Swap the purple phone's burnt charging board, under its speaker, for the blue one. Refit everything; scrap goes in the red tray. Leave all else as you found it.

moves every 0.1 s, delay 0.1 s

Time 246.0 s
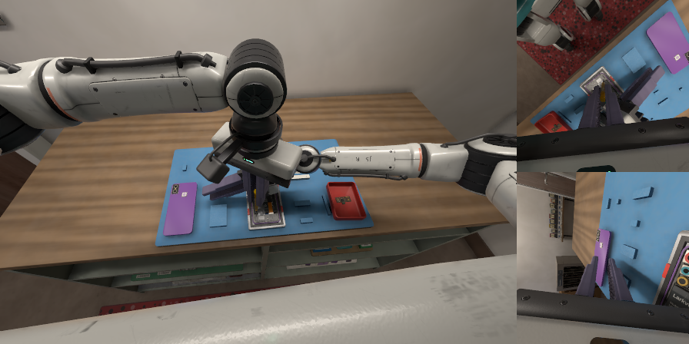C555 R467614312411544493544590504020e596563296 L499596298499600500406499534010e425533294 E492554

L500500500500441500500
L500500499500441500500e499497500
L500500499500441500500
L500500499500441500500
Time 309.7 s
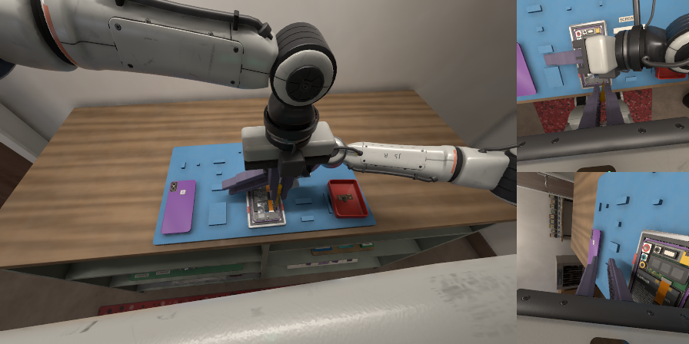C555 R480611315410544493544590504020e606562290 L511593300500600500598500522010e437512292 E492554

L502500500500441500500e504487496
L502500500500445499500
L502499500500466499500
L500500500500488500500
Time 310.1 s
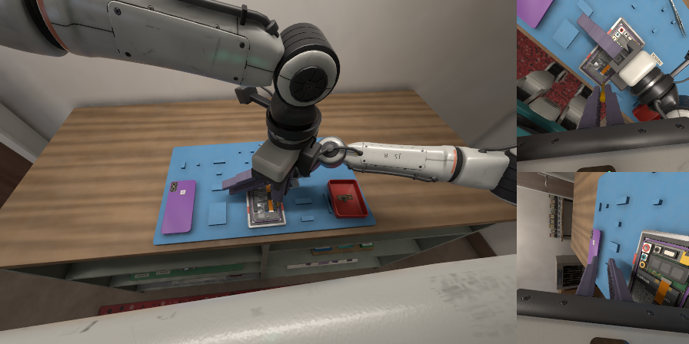C554 R480611315410544493544590504020e606562290 L512593300500600500550500586010e439507291 E492554

hold
hold
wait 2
L501501500
L501503500
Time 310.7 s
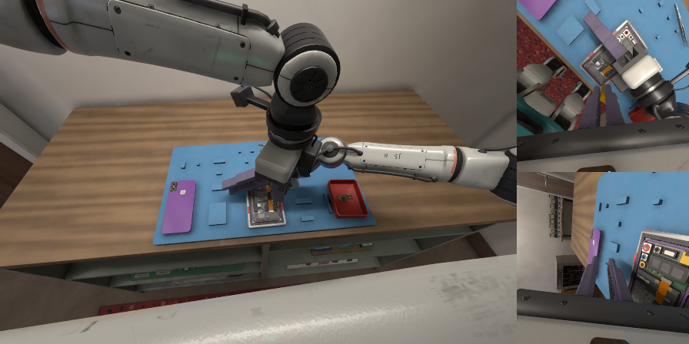C555 R480611315411544493544590504020e606562290 L512593300500600500547500588010e439507290 E492554

L500504500
hold
hold
hold
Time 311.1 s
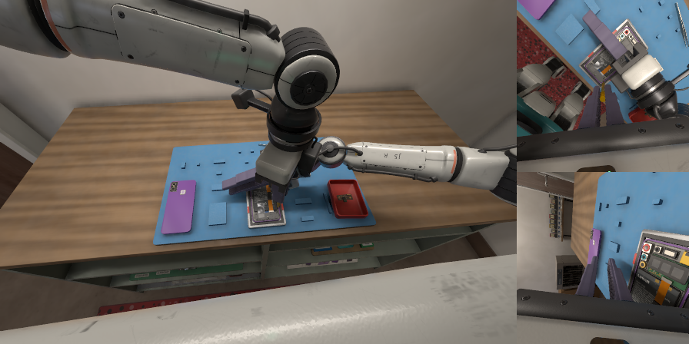C554 R480611315411544493544590504020e606562290 L512594300500600500547500588010e440507291 E492554

hold
L500499500
L500497500
hold
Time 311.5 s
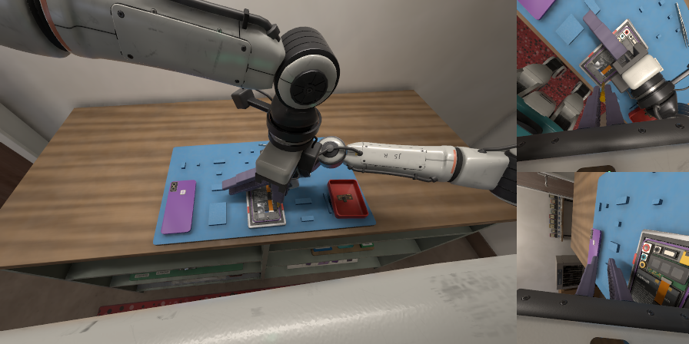C555 R480611315410544493544590504020e606562290 L512593300500600500547500588010e440507291 E492554

L499500500
L499502500
L500504500
hold
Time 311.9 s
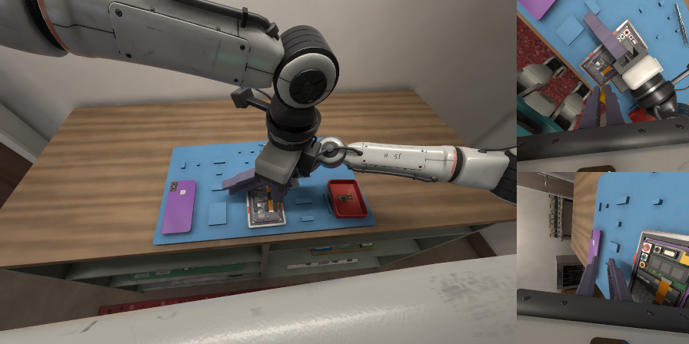C555 R480611315411544493544590504020e606562290 L512594300500600500547500588010e439507291 E492554

hold
hold
L500502500500525500500
L500502501500550500500e497509503
L499502501500559500500
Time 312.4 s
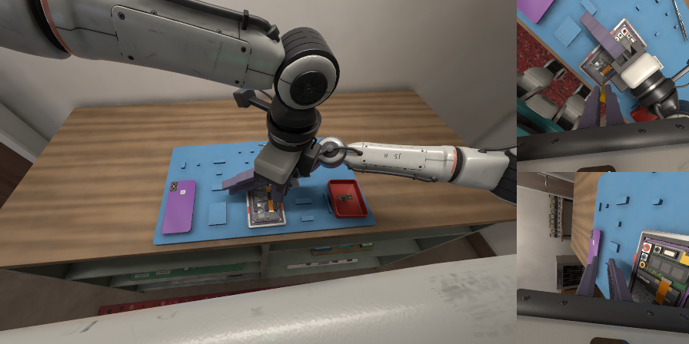C554 R480611315410544493544590504020e606562290 L512594300500600500559500581010e439508291 E492554

L499501502500559500500
L500502502500559500500e498511503
L500502502500560500500
L501501501501560500500
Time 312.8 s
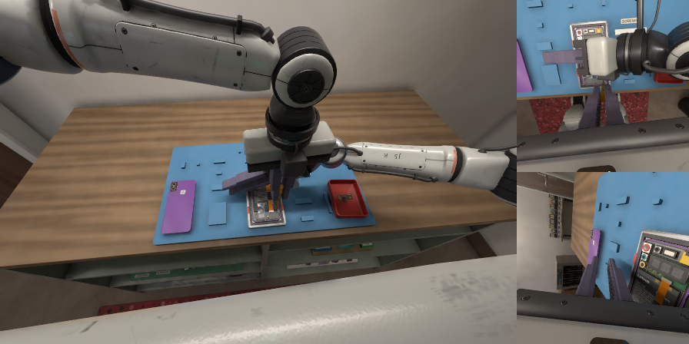C554 R480611315411544493544590504020e606562290 L512594300500600500600500494010e438514293 E492554

L501501501501560500500e501511503
L501502501500560500500
L501502501500560500500e500509502
L501501501500560500500
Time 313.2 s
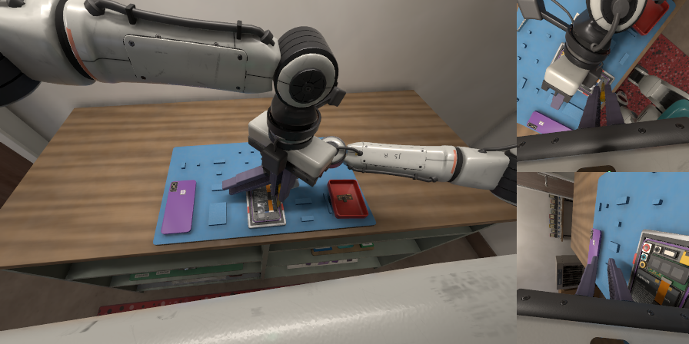C554 R480611315411544493544590504020e606562290 L512594301500600500566500425010e438518294 E492554

L501501500500560500500e499506501
L501502500500560500500
L501502499501560500500
L501501499501560500500e500506501
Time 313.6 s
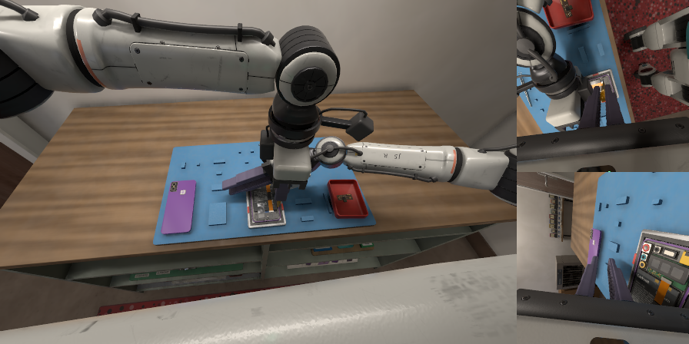C554 R480611315411544493544590504020e606562290 L512594301500600499482499402010e438521294 E492554

L501501499500560500500
L500502500500560500500
L500501499500559500500e500506501
L500501499500559500500
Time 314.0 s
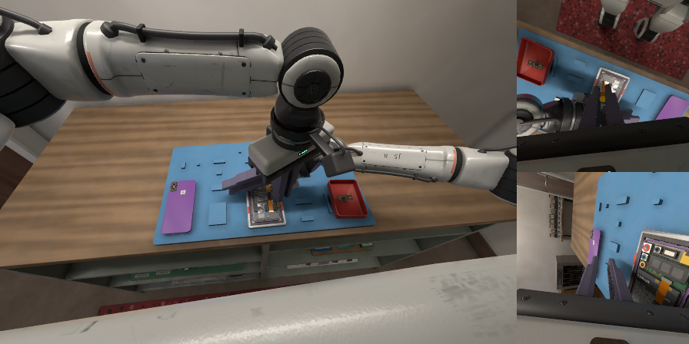C554 R480611315411544493544590504020e606562290 L513594300499600500412499453010e438524295 E492554

L500502499500560500500e499502500
L499501499500559500500
L499501500500559500500
L499502500500559500500
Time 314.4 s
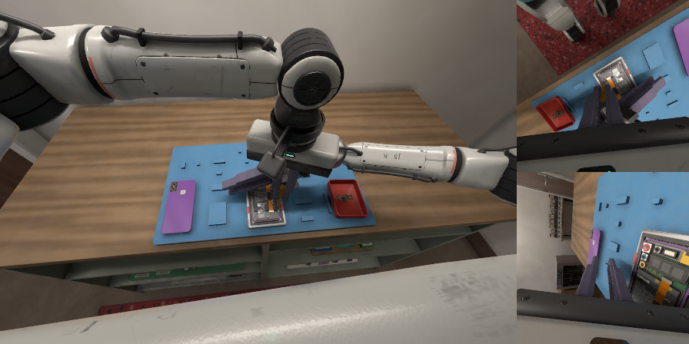C554 R480611315410544493544590504020e606562290 L513594300499600500408499539010e438525295 E492554

L499502500500555500500e497502500
L499501500500535500500
hold
hold
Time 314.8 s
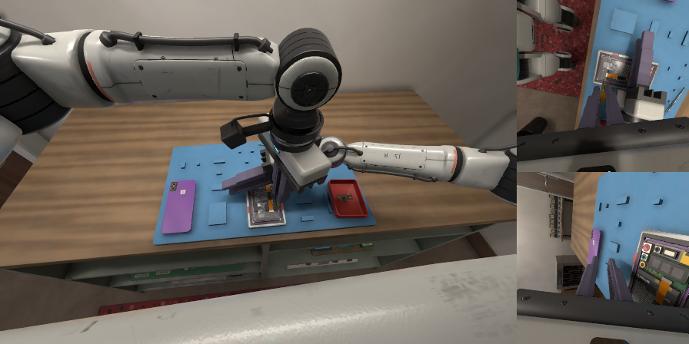C554 R480611315411544493544590504020e606562290 L512594300500600501459499591010e437526295 E492554

hold
hold
L500499500
L500497500500496500500
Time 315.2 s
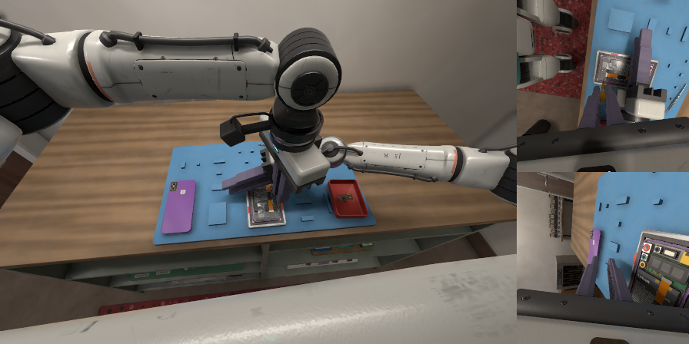C554 R480611315411544493544590504020e606562290 L512594300500600500460499592010e437526295 E492554

L501498500500475500500
L501499501500452500500
L501500501500442500500
L501500501500441500500e499493499
